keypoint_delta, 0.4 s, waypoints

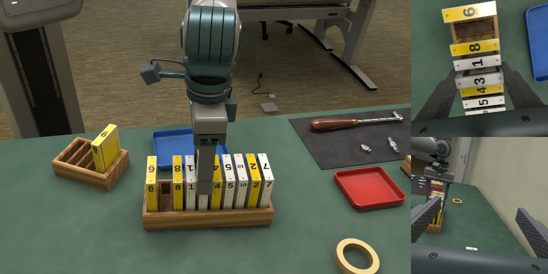R -402 230 300, 99 7 -11, -10 -13 -99, 128. L 14 439 435, -1 100 0, -9 0 100, 69. Camera 1327, 3 63 77, 100 -5 0

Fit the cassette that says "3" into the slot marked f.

R501499500499501500499500500 L500514500501500490499500510
